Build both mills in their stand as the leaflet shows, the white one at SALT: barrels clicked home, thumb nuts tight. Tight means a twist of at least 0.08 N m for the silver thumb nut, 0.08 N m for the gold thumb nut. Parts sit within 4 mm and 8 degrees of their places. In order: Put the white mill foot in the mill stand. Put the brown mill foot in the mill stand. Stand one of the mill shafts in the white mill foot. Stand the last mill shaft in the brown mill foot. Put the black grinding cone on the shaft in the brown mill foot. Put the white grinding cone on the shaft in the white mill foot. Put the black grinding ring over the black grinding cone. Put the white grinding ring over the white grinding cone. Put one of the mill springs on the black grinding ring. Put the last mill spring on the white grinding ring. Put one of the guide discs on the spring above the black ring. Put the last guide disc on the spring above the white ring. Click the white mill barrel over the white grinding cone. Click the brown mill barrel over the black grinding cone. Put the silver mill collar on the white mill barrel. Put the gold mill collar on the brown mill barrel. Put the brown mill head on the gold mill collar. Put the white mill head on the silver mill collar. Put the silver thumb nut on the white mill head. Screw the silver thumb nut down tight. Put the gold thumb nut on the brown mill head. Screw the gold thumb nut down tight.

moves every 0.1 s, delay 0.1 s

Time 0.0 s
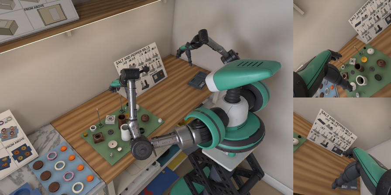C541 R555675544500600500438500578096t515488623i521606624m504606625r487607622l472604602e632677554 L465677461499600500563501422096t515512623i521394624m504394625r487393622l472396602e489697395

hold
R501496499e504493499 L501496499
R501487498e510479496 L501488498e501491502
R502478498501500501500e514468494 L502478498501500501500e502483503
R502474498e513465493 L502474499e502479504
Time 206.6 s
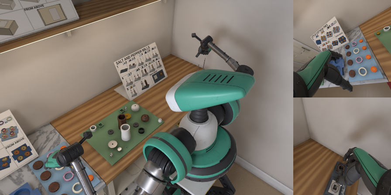C541 R590699603475594521559498581019t517523606i517571607m506543574r490540566l478539559e633674502 L412696368499600500588501453096t515512623i521394624m504394625r487393622l472396602e469713316

R453516469497498497500
R453516468497498497500
R456516467497497497500
R457517465497496497500e490503508
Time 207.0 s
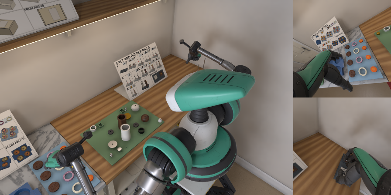C541 R573705592478596518557498582019t517523606i517571607m506543574r490540566l478539559e630676504 L412696368499600500588501453096t515512623i521394624m504394625r487393622l472396602e469713316

R460517463497495497500e491501507
R462516462497494497500
R464518460497493497500
R465518459497492497500
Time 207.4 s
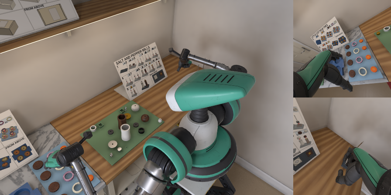C541 R554712574481597513551498586019t517523606i517571607m506543574r490540566l478539559e626677507 L412696368499600500588501453096t515512623i521394624m504394625r487393622l472396602e470713316

R467518457497492497500
R471518456498491496500
R473518455498490496500
R475519454498489497500
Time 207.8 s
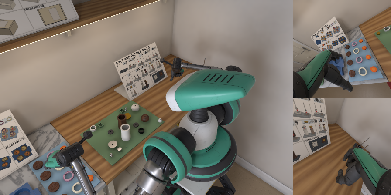C541 R540720556485599508540498592019t517523606i517571607m506543574r490540566l478539559e621680509 L412696368499600500588501453096t515512623i521394624m504394625r487393622l472396602e470713316

R477520452498489497500
R479519451498488497500e487506505
R481519451498487497500e486506505
R483519450498487496500e484507506
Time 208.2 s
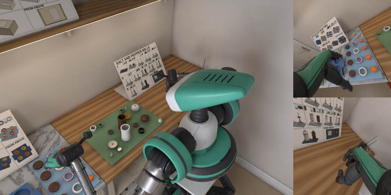C541 R531728536489599504525499597019t517523606i517571607m506543574r490540566l478539559e615683512 L412696368499600500588501453096t515512623i521394624m504394625r487393622l472396602e470713316

R485520449499486496500e482512505
R485519450499486497500e480514504
R486520449499486497500e476515504
R486520449499486496500
